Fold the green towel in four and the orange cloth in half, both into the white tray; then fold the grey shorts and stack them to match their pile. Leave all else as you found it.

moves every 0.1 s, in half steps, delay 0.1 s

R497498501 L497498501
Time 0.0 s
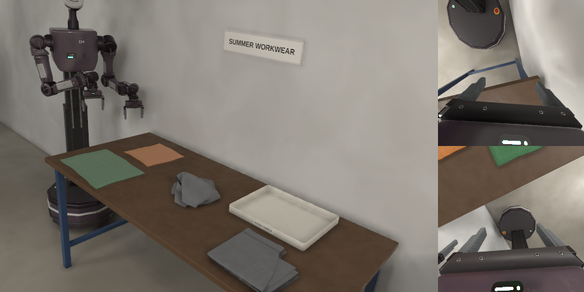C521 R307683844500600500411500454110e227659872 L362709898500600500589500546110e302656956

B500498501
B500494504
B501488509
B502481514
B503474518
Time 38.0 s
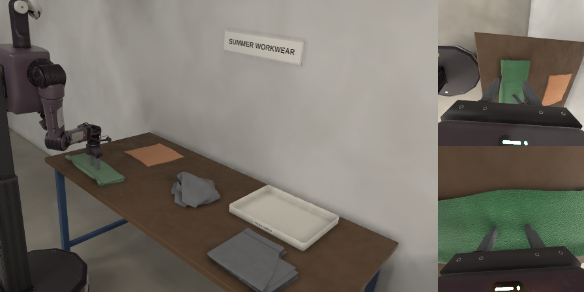C521 R340733735500600500569500428061e327660649 L288696754531590529565457563050e202631681

R500502500
R499504497
R499504497
hold
hold
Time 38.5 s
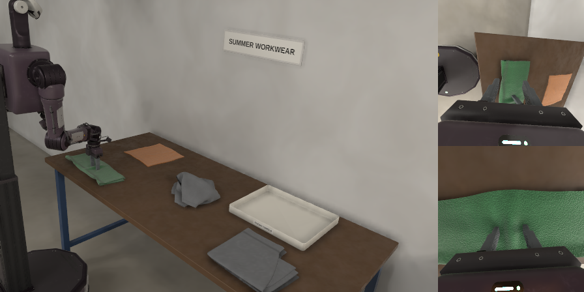C521 R340734736500600500569500428051e327660649 L288696754531590529565457563050e202631681

R499504497500500500490
hold
hold
R500504496
R500504496500500500490
R500504496500500500490
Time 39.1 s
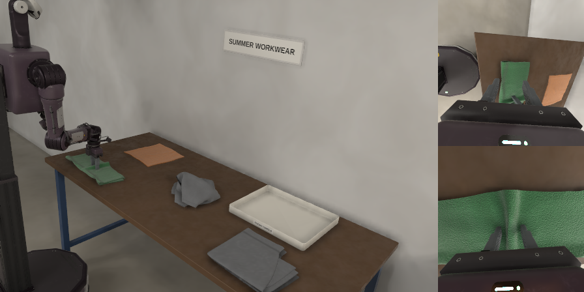C521 R340734736500600500569500428041e327660649 L288696754531590529565457563050e202631681

hold
hold
R500504496500500500490
R500504496500500500490
R500504496500500500490
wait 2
R500504496
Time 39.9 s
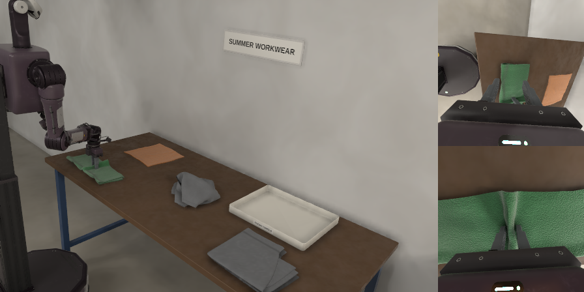C521 R340734736500600501569500428022e327660649 L288696754531590529565457563050e202631681

R500504496500500500492
hold
hold
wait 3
R500506496499500502493
R500504496499500502493
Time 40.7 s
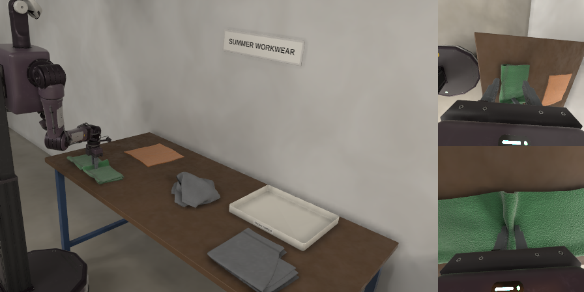C521 R340734736500600501569500428015e327660649 L288696754531590529565457563050e202631681

R500504496498500499495
R500506496498500499495
R500506496500500500495
R500504496500500500495
hold
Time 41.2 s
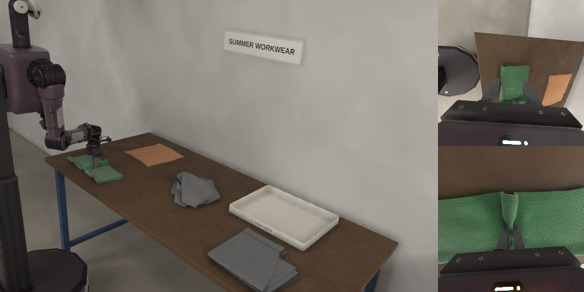C521 R340734736500600500569500428009e326660649 L288696754531590529565457563050e202631681

hold
hold
hold
R500494496
R500480496
R500466496
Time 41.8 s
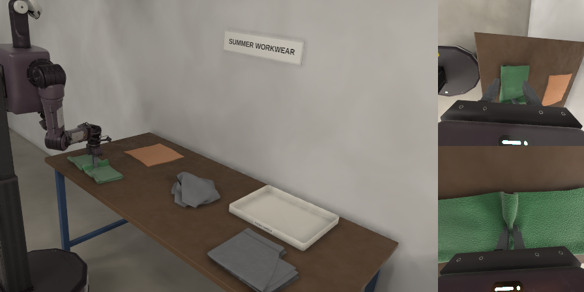C521 R340732736500600500569500428009e327660649 L288696754531590529565457563050e202631681

R500454496
R500446496
R501440498
R502440496
R500442496
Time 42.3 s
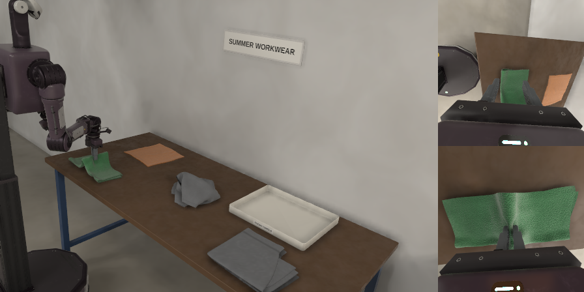C521 R340719735500600500569500428009e330660647 L288696754531590529565457563050e202631681

R502442496500502500500
R502442496500504500500
R500440496502508501500
R501440494502510501500
R503442493502510501500
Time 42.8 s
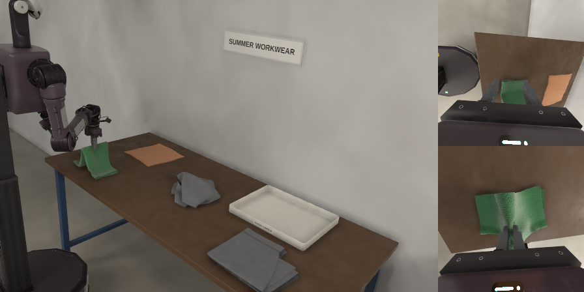C521 R340703735499600501566501425009e334660646 L288696754531590529565457563050e202631681

R504442491504512502500
R502442490503512503500
R503444488503514503500
R506450487504516502500
R507454485505516503500
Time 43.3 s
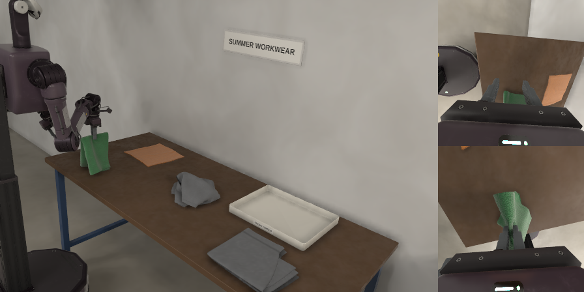C521 R342686732498600505556505417009e339660645 L288696754531590529565457563050e202631681

R506462487507518503500
R506470487509520504500
R509474486510518502500
R509476485510518502500
R508478484510518502500
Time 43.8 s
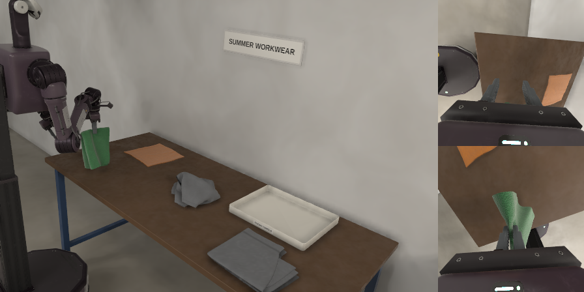C521 R344677729496599513541514410008e340660641 L288696754531590529565457563050e202631681

R508478484510518502500
R510478483510520502500
R511480481509520504500
R511480481509518504500
R512482479510518502500
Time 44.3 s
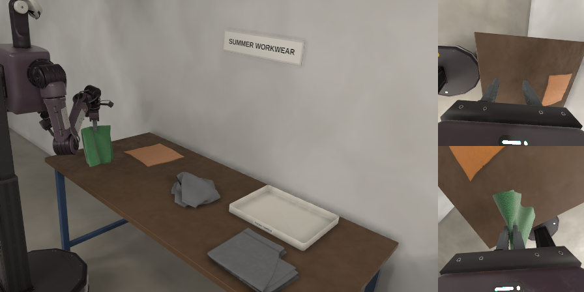C521 R347672725496597523525523406008e340660635 L288696754531590529565457563050e202631681

R513484477510518502500
R513484477510520502500
R513488477510520502500
R513490477510518502500
R514492475510516502500
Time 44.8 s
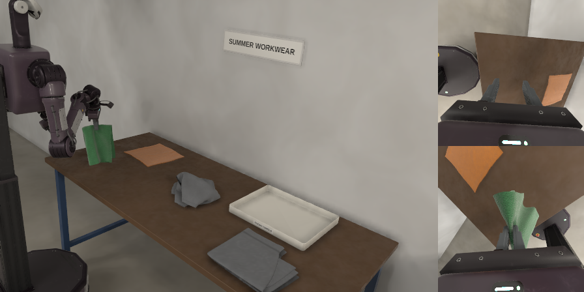C521 R350668719499595531510531406008e340659628 L288696754531590529565457563050e202631681

R513494477510516502500
R509496480508514502500
R507498485504510502500
R503498493502506501500
hold
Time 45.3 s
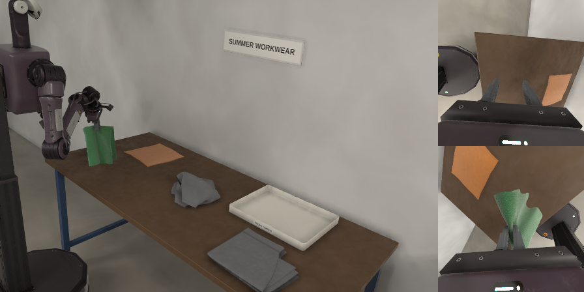C521 R353667715501593537498537407008e336658620 L288696754531590529565457563050e202631681

R499500497
hold
hold
hold
hold
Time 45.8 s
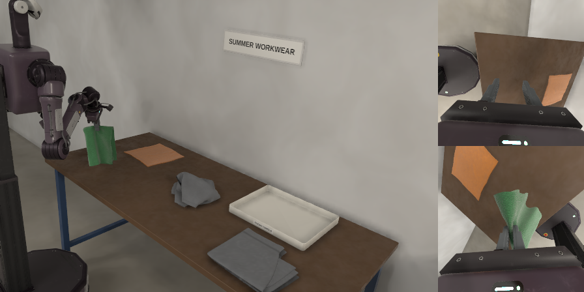C521 R353668714501593537498537407008e336658620 L288696754531590529565457563050e202631681

hold
hold
hold
hold
hold
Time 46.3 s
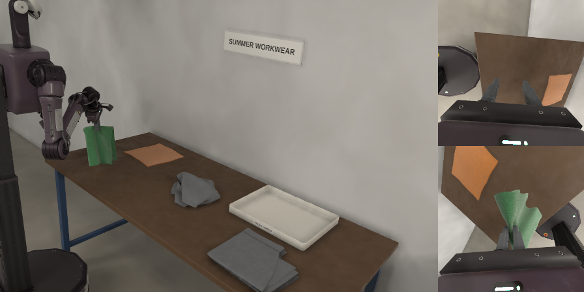C521 R353668714501593537498537407008e336658620 L288696754531590529565457563050e202631681

hold
hold
hold
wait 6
B500499500
B501494500
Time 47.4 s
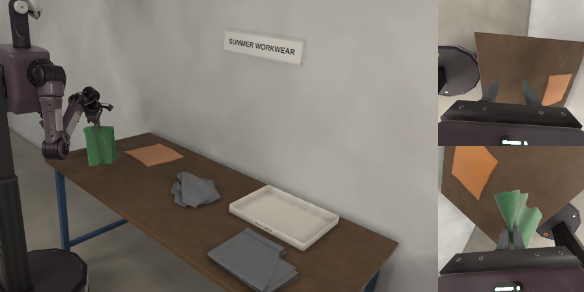C521 R353668714501593537498537407008e336658620 L288696754531590529565457563050e202631681

B501486500
B502477501
B503469501
B504461501
L504498495 B505455501
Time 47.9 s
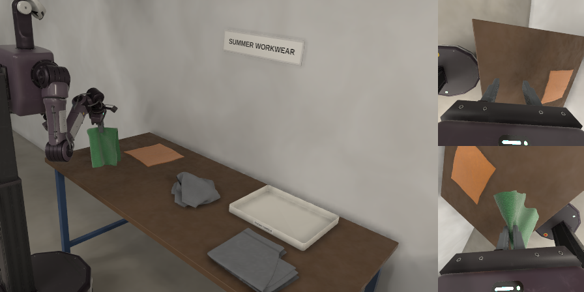C521 R362668708501593537499537407008e343658614 L296696747531590529565457563050e209631675

B505450501
R500498500502500501500 B506446501
B506442502
B506439502
B506437501
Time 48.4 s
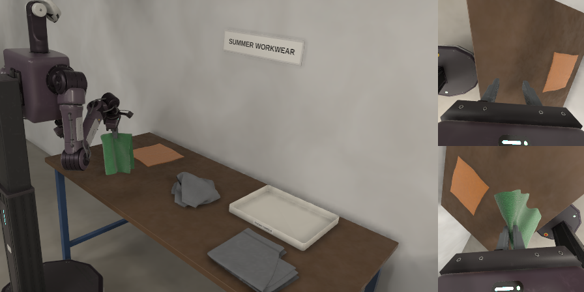C521 R385667690501593538499538407008e365658597 L319696728531590529565457563050e231632657

B507436501
B507436502
B506438502
B506442501
B506446501
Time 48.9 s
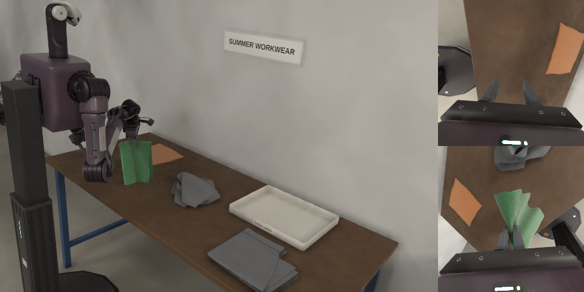C521 R413668668500593538500538407008e393658575 L347696706531590530564457563050e259632634

B505450502
B504455502
B504462501
B503470500
B502478500
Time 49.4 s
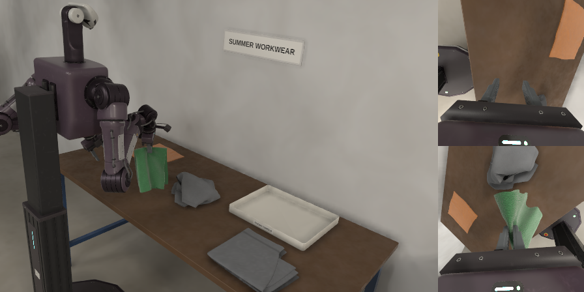C521 R434668651500593538500538407008e417658557 L368696689531590530564457564050e282631616

B501485500
B501493500
B502495501
B504488501
B507477501
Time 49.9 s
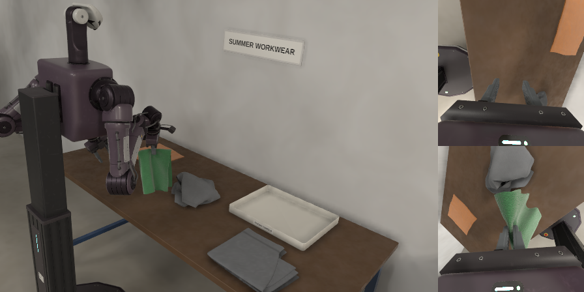C521 R436667649500593538501538407008e421658554 L370696687531590530564457564050e286631613

B511466501
B514457501
B516449502
B518445502
B519442502
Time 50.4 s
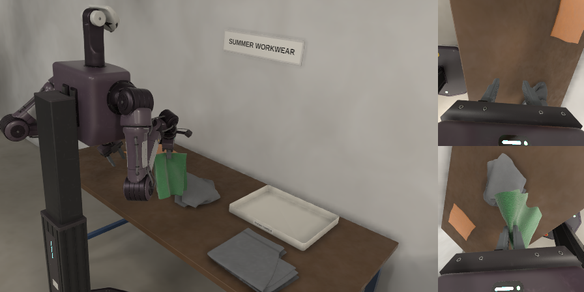C521 R461667637500593538501538407008e445658543 L395696675531590530564457564050e310632601

B519441502
B519441503
B518444502
B516448502
B514454502
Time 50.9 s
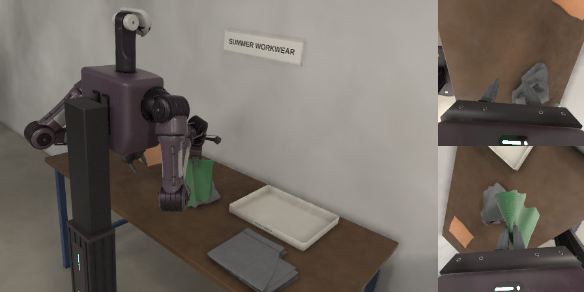C521 R488668625499593538502538407008e470658531 L422696662530590530563457565050e335632588

B512462502
R493498501 B510471501
B507481500
B503491500
hold
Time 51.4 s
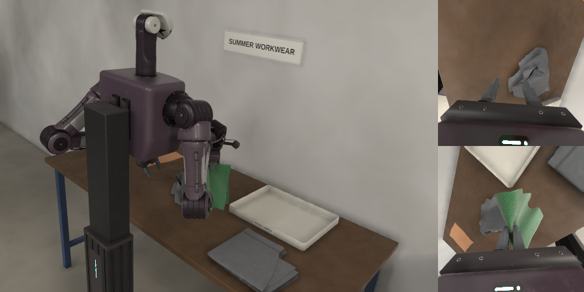C521 R505668618499593538502538407008e489658523 L438696655530590530563457565050e353631579

hold
hold
hold
hold
hold
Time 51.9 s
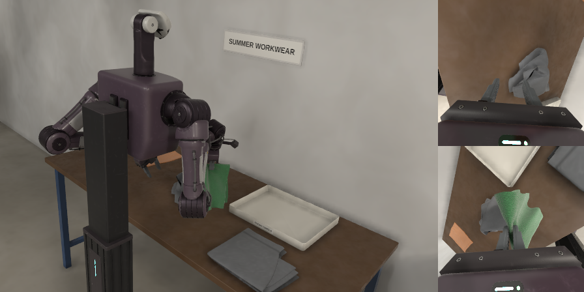C521 R503668618500593538502538407008e489658523 L437696655530590530563457565050e354632579

hold
hold
hold
hold
hold
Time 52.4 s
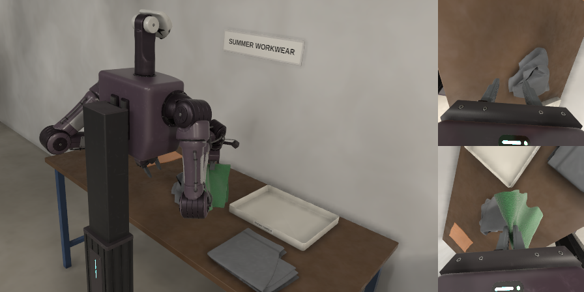C521 R504668618499593538502538407008e489658523 L437696655530590530563457565050e354632579

hold
hold
hold
hold
hold
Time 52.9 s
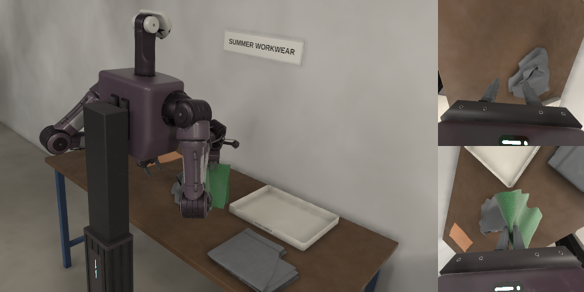C521 R504668618499593538502538407008e489658523 L437696655530590530563457565050e354632579

hold
hold
hold
hold
hold
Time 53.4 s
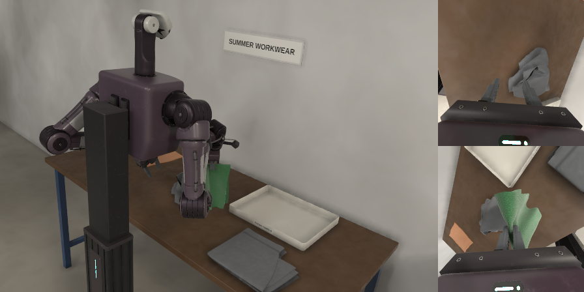C521 R504668618499593538502538407008e489658523 L437696655530590530563457565050e354632579

hold
hold
hold
hold
hold
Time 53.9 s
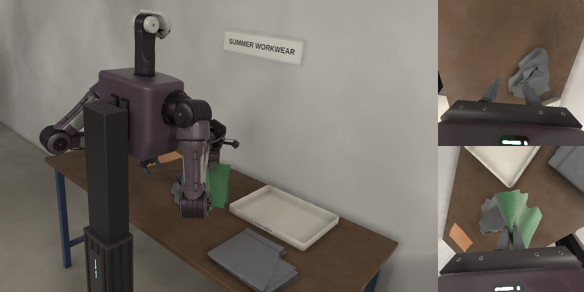C521 R504668618499593538502538407008e489658523 L437696655530590530563457565050e354632579

hold
hold
hold
hold
hold
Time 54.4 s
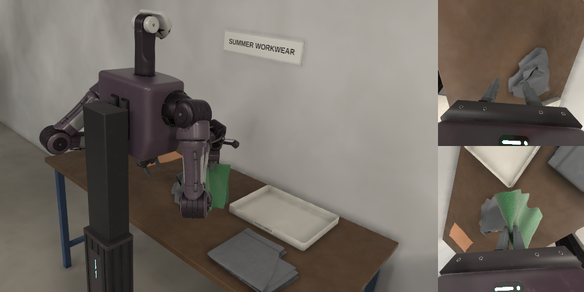C521 R504668618499593538502538407008e489658523 L437696655530590530563457565050e354632579

hold
hold
hold
hold
hold
hold
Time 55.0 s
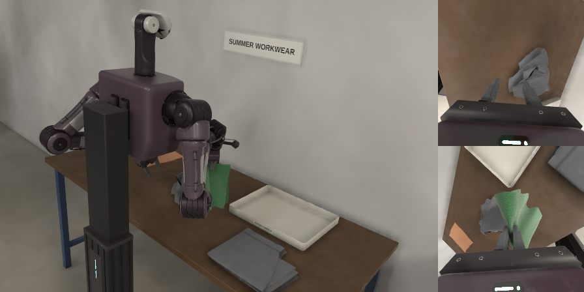C521 R504668618499593538502538407008e489658523 L437696655530590530563457565050e354632579

hold
R513498500
R530498503500502500500
R543500507497502501500
R556500508496500500500
R564498510496502500500
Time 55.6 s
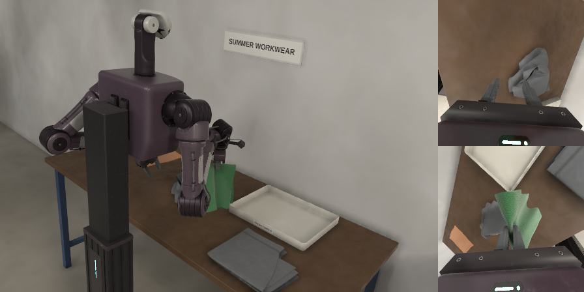C521 R511668619499593536501536407008e488659527 L437696655530590530563457565050e354632579

R570498510496502498500
R570500510496502498500
R570500510496502500500
R570498510496502500500
R571498509496502500500
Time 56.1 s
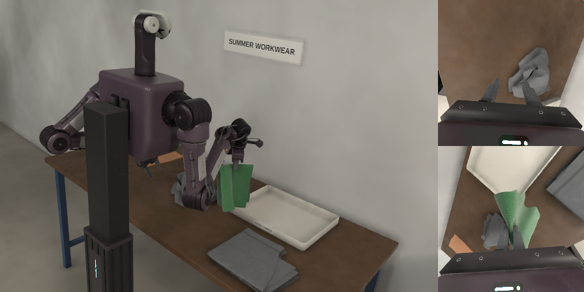C521 R533668623499595532501532405008e492660543 L437696655530590530563457565050e354631579

R571498509494502499500
R570498510
R570498510496502498500e517490550
R570498510495502497500e511488553
R570498510494502499500e518484552
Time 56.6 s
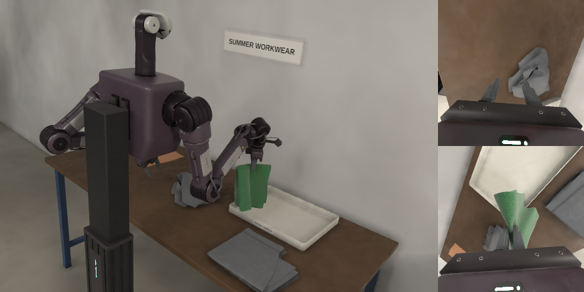C521 R553668626500596528500528404008e498657557 L437696655530590530563457565050e354631579

R570498510496502500500e527480546
R571498509496502498500e532478541
R571498509495502497500e538476537
R570498510494502499500
R570498510494502499500
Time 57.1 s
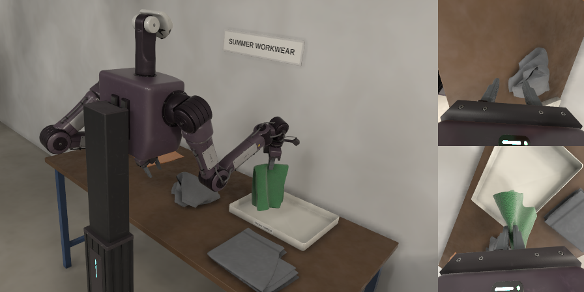C521 R571668629500597524499524403008e504653566 L437696655530590530563457565050e354631579

R571498509
R569498508496502498500
R565496508494502499500
R558496507
R546498506496502498500
